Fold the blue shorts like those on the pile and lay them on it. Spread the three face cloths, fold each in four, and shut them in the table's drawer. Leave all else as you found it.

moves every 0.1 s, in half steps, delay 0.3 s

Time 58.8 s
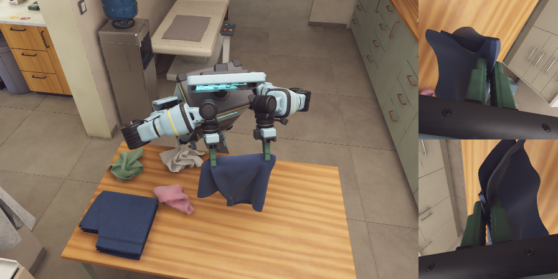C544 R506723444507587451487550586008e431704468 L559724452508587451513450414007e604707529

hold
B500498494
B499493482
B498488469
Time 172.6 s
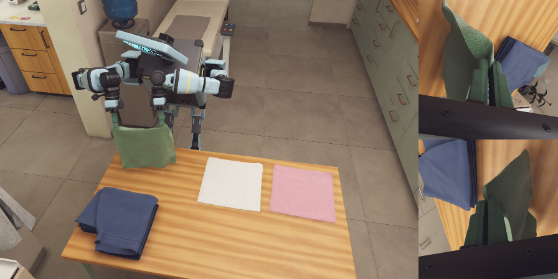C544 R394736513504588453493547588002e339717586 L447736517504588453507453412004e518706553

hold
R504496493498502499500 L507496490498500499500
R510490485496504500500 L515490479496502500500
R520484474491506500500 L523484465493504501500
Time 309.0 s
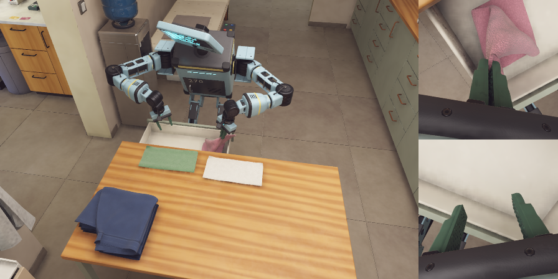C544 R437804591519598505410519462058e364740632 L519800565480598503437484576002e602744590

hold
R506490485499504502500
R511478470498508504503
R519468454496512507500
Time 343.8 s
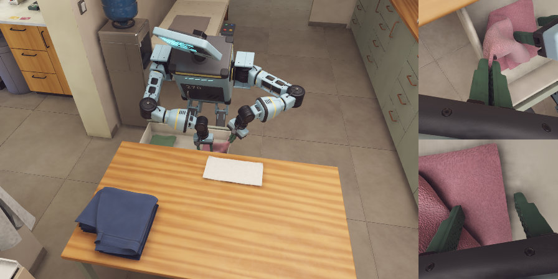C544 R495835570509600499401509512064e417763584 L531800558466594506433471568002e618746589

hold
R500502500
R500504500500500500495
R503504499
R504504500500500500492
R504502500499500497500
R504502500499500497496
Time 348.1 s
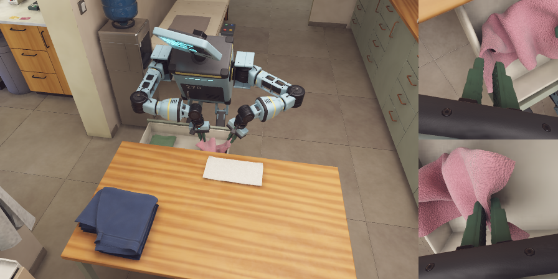C544 R492811570518598498403518513007e407752584 L530800559466594506432471567019e618746590

R479446502 L495500504500498500506
R481446502501500498500 L496500503
R483446502 L499500502501498498505
R480446503 L508494497502494496500
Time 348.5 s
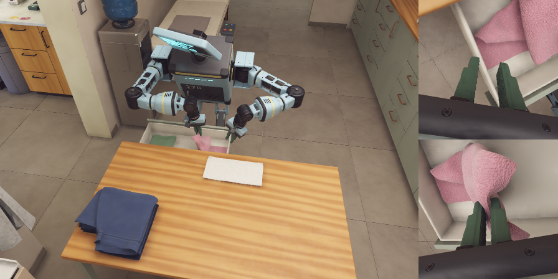C544 R488801571519598497403520513007e401746586 L529800560466594506431471566024e617746589

R483444502499498502500 L515484492502492492505
R486442502 L524474483501490489500
R486444502501500503500e493462505 L532468478501488489505
R483446502503500504500e497460505 L537466476501488489500
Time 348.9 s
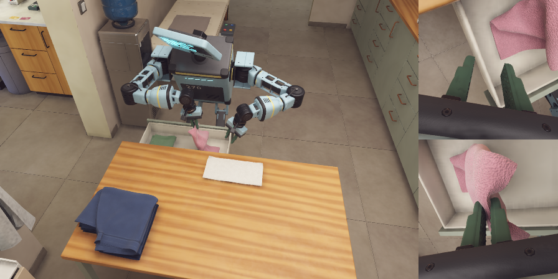C544 R483787572520598498403520513007e396740587 L530799560468595506428472563040e617746589

R483446502501500503500 L538466475501488489500
R483448502499500502500 L537470472501486489500
R481452502501500503500 L536474469499482488504
R480452499501500503500 L536472465497480487500
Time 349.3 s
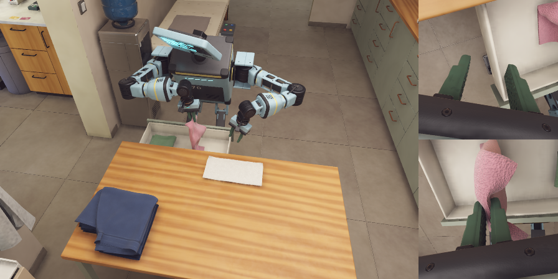C544 R479775572517598498402518512007e395732588 L537792555476597504421478557045e618743589

R479454498 L537474463498482486500e497478496
R479454498501498503500 L541474460498482486500e496478495
R478458500 L539476459497482487503e493490492
R480468499501500503500 L534482466498486490500e493496492
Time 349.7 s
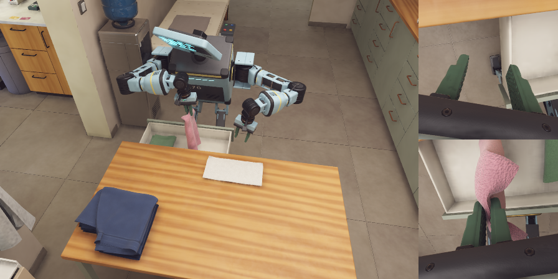C544 R475764572516599498402516513007e393726590 L545786548484599501412486545049e618740589

R486476497 L524486476499490493500e496492495
R494486499499500502500 L512490486498494495500e496494495
Le497500496
hold
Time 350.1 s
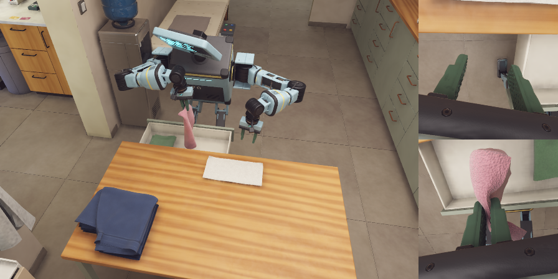C544 R471756572514599499402514512007e391722592 L553782540493600498406494535052e617737588

hold
R500498500
hold
hold
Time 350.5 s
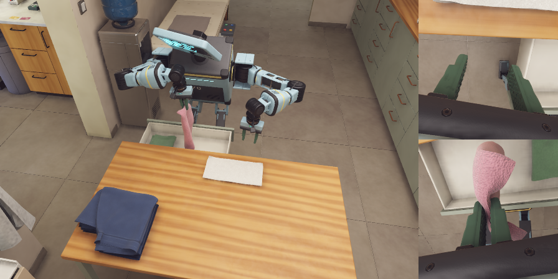C544 R470755572514599498402514512007e391721592 L554781538495600498406496533052e616736588

L499502502
hold
hold
hold
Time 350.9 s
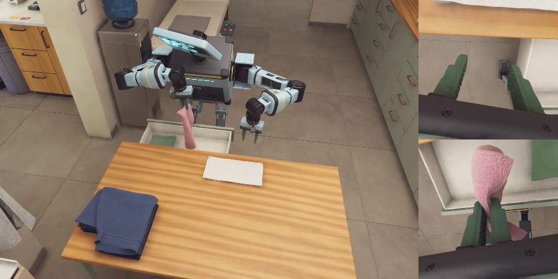C544 R470755572514599498402514512007e391721592 L554781539495600498406496533052e616736588

hold
hold
hold
hold
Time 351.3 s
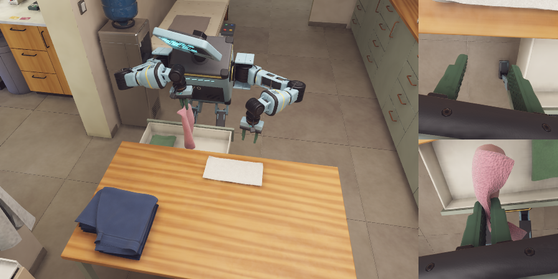C544 R470755572514599498402514512007e391721592 L554781539495600498406496533052e616736588

hold
hold
hold
hold
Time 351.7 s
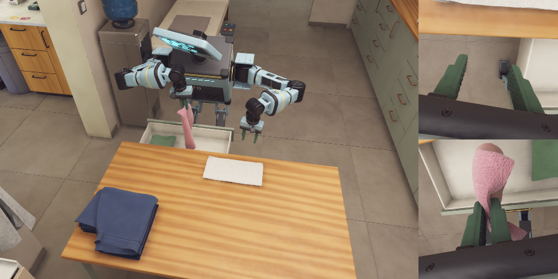C544 R470755572514599498402514512007e391721592 L554781539495600498406496533052e616736588

hold
hold
hold
hold
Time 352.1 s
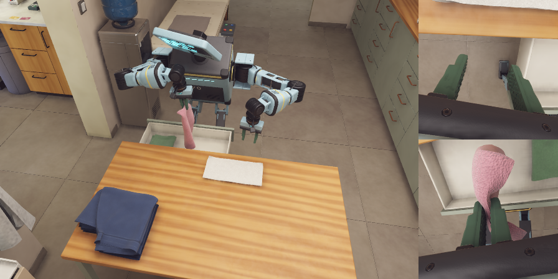C544 R470755572514599498402514512007e391721592 L554781539495600498406496533052e616736588

hold
hold
hold
hold
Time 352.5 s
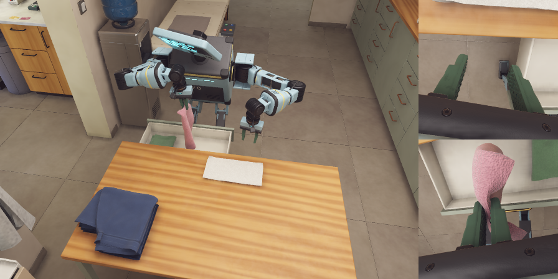C544 R470755572514599498402514512007e391721592 L554781539495600498406496533052e616736588

hold
hold
hold
R505488491498500499500
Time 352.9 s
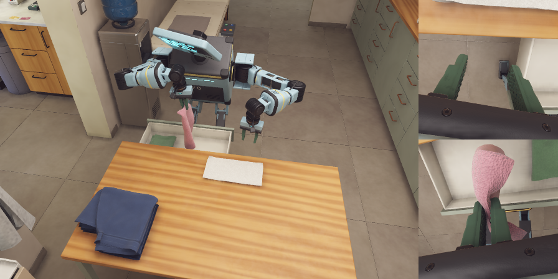C544 R470755572514599498402514512007e391721592 L554781539495600498406496533052e616736588

R511472483495500497500
R516458472493500496500
R518450464491502495500e521468499
R521452459489502494500
R520456456488502492500
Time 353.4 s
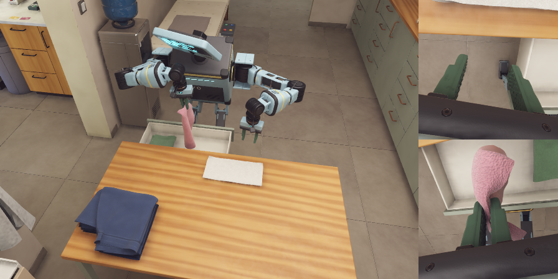C544 R471752570515599497402515512007e392720592 L554781539495600498406496533052e616736588

R517466455490502493500
R513472453489502494500
R514484451489502494500
R511494447492500494500
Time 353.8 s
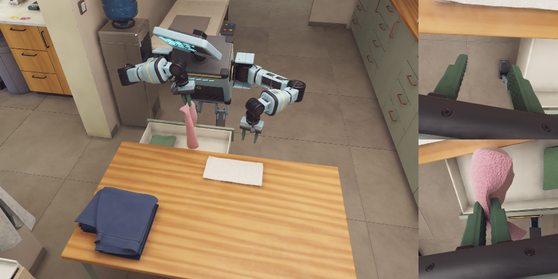C544 R476742561519598490403520513007e397714591 L554781539495600498406496533052e616736588

R510502442495500493500
R507504434495502493500
R506504431495502493500
R506506431494502495500
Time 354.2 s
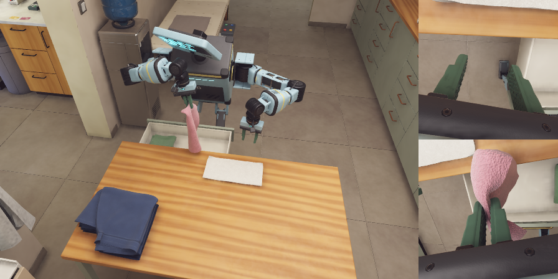C544 R478738552522596483404524512007e401713590 L554781539495600498406496533052e616736588

R505508433494500495500
R504508437494500495500
R501508446495502493500
R500512457495502493500
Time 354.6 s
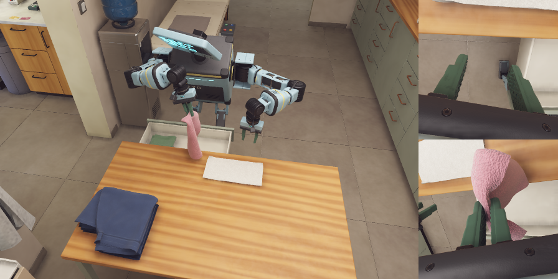C544 R480738537526595480405529512007e407716587 L554781539495600498406496533052e616736588

R487520473498500495500
R472528484501500494500
R455532490504498493500 L500500500
R447532498504498493500
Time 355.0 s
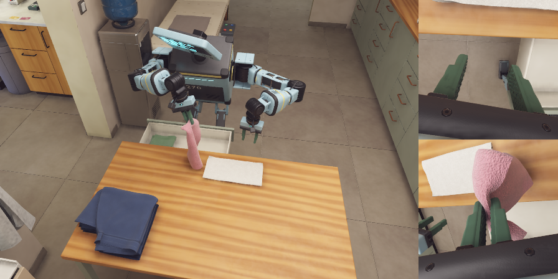C544 R480740524530593477406533512007e411718585 L554781539495600498406496533052e616736588

R445524503505498496500
R445518506505498498500
R444514507507498499500
R442512508505498498500
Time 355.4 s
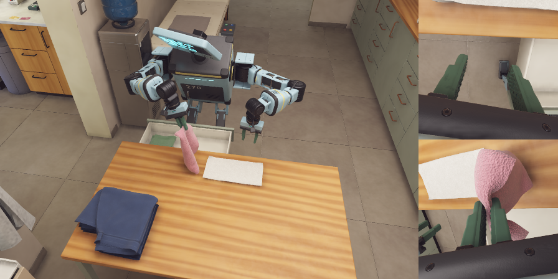C544 R471748521534591478408537512007e403724586 L554781539495600498406496533052e616736588

R442514508505498498500
R444518507506498501500e465506516
R449522507505498503500
R450526506504498505500
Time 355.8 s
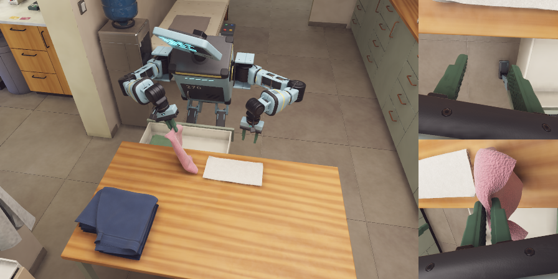C544 R459751522535592482408538512007e395727589 L554781539495600498406496533052e616736588

R452534507504498505500
R453536505504498505500
R453540505504498505500
R454540506504498505500
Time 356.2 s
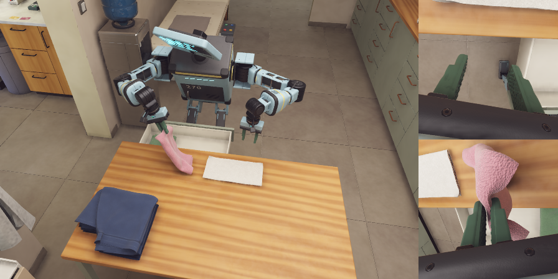C544 R447756524534593487407535512007e388730592 L554781539495600498406496533052e616736588

R456540507505500507500
R457542505503500511500
R455542504503500513500
R459542506503498511500
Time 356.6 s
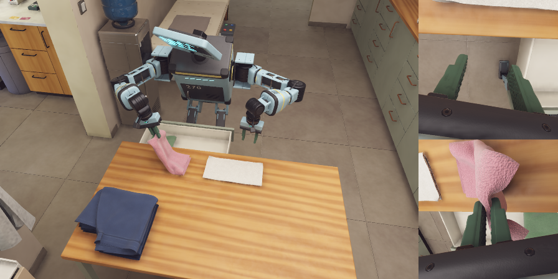C544 R437764525531595490406532512007e383734595 L554781539495600498406496533052e616736588

R466534505504500509500
R476524503503500508500
R488512501
hold
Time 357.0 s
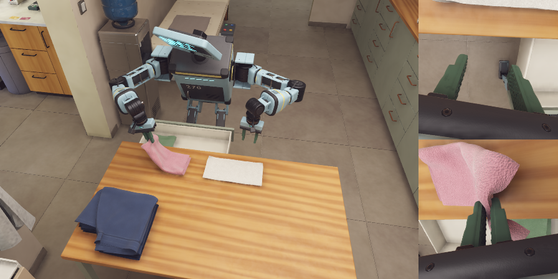C544 R427774526524597493404524512007e379737597 L554781539495600498406496533052e616736588

hold
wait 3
R503500499
R510500498500502504500
R518502496499502506500
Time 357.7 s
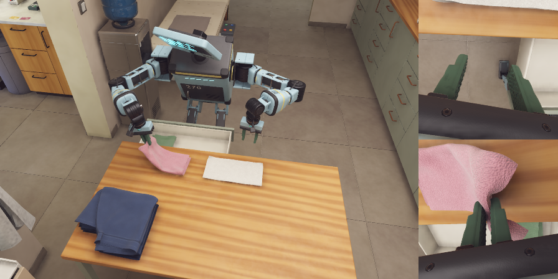C544 R424777527520598494403521512007e378738598 L554781539495600498406496533052e616736588

R530502491499504511500
R538504488500506513500
R542506488499506515500
R540508489497504514500
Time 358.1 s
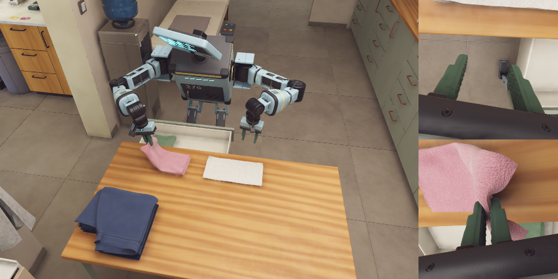C544 R427777526517598494403518513007e380737596 L554781539495600498406496533052e616736588

R540510489497504514500
R540510489497506514500
R540512487497506514500
R539516486500504513500
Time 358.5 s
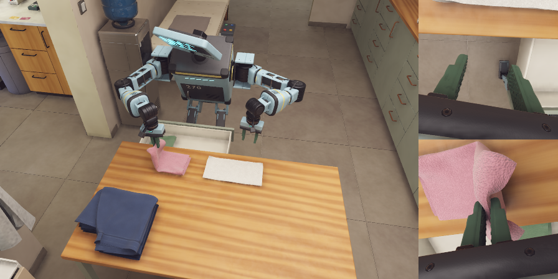C544 R436779523506599492402508517007e388736591 L554781539495600498406496533052e616736588

R538518488500504513500
R536518487497506514500
R535520489498504512500
R534524491499504511500
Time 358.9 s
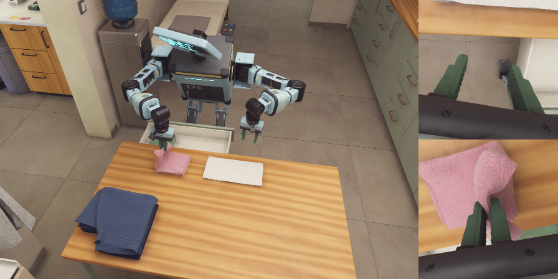C544 R445782521496599491402498521007e398735587 L554781539495600498406496533052e616736588

R532530490498504512500
R531532489498502512500
R528534490499502511500
R524536492499502511500
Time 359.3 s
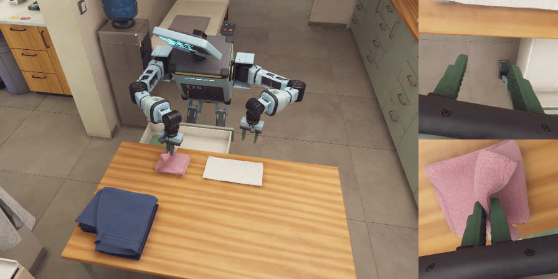C544 R452787518486599490404489524007e409736583 L554781539495600498406496533052e616736588

R519538494500502513500
R513538496500500513500
R511534497502500510500
R505526498501500507500
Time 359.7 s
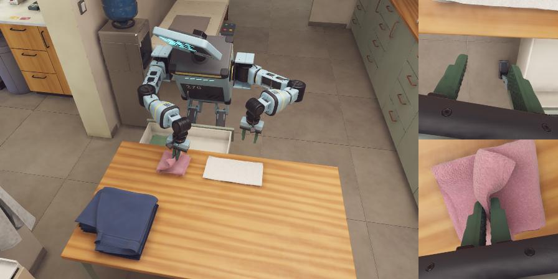C544 R458794516479597489405482525007e419739581 L554781539495600498406496533052e616736588

R503512499
hold
R500500500
hold
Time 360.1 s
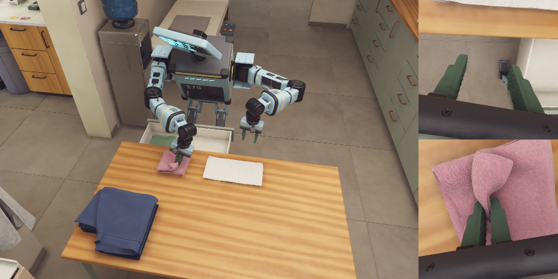C544 R460801515471595490407474525007e427742580 L554781539495600498406496533052e616736588

R500502500502500501510
R497502501501500498500
R497500501499500497513
R497498501498500495500
R498498499498500495516
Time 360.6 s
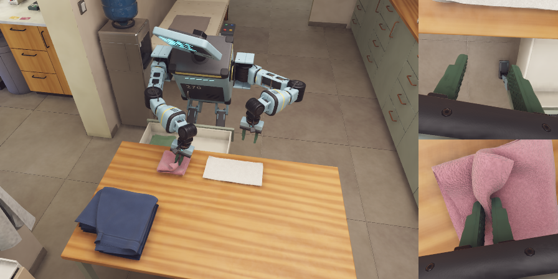C544 R460801515471595490407474525017e427742580 L554781539495600498406496533052e616736588

R498498499499500493500
R500498500497500492518
R500498500497500492500
R502498501499500493515
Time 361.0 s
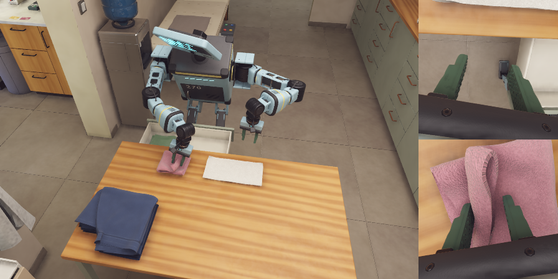C544 R460801515475596489406478526039e424742581 L554781539495600498406496533052e616736588

R503498499498500495500
R505498498498500495504
R515498497502500496500
R524496497504500497500
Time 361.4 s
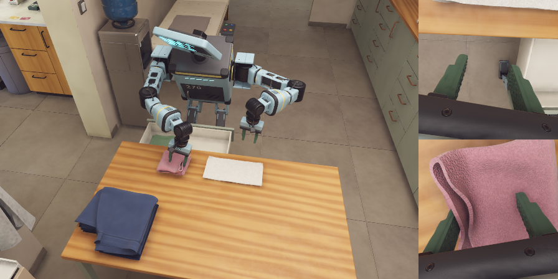C544 R460801516480597488405484526068e421742581 L554781539495600498406496533052e616736588

R527496496503500499500
R525496495503500499500
R520498497
R515500497
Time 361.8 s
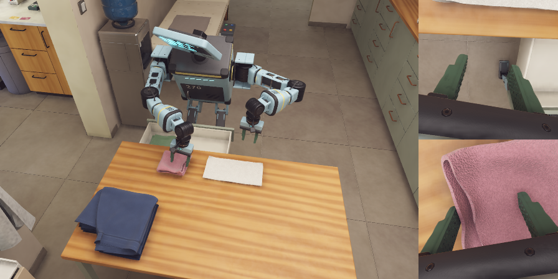C544 R463800515483598489404486526072e423742581 L554781539495600498406496533052e616736588

R508500497
hold
hold
R500500500
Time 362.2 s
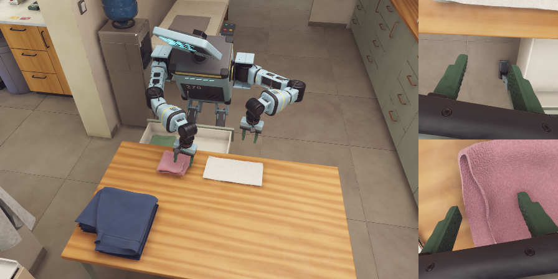C544 R468799514483598490404486526072e429742580 L554781539495600498406496533052e616736588

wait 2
R500506500
R502512501
R503520504499500502500
R503526504
R504522502499500502500
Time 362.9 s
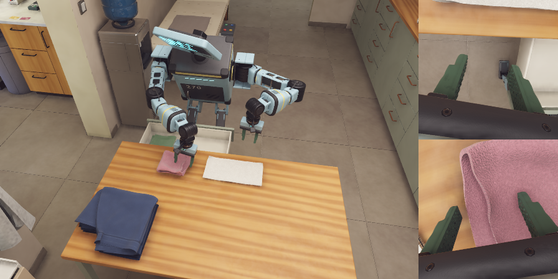C544 R468800514483598490404486526072e429742580 L554781539495600498406496533052e616736588

R504514502
R502508501
hold
hold
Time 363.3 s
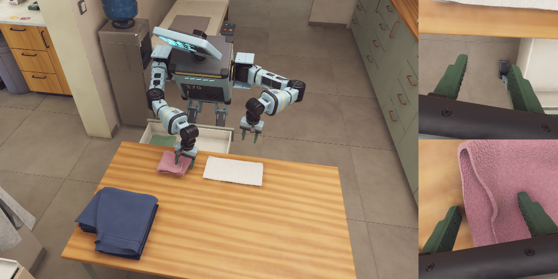C544 R468804514482598489404485526072e430745580 L554781539495600498406496533052e616736588

R499506502500500500495
R496506503501500503490
R494504503
R495504502501500503495
R495504502501500503500
